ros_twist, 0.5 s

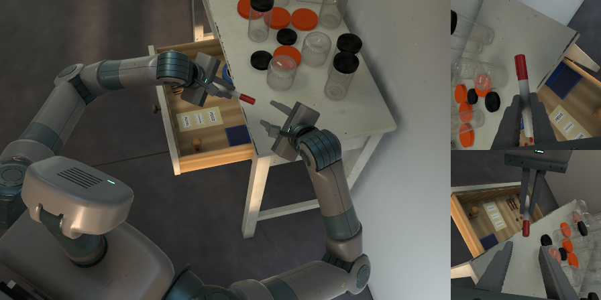R 609 -89 1003, 48 65 -59, 79 -3 61, 45. L 659 68 935, 56 -28 -78, -82 -7 -57, 16. Camera -58 -324 2012, 44 24 -87, 52 -85 3

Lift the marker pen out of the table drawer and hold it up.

right_twist: {linear: {x: 0.024, y: 0.074, z: -0.047}, angular: {x: -0.01, y: 0.00, z: 0.01}}
right_gripper: {position: 0.045}
left_twist: {linear: {x: -0.015, y: -0.030, z: 0.010}, angular: {x: 0.02, y: -0.06, z: -0.07}}
left_gripper: {position: 0.000}
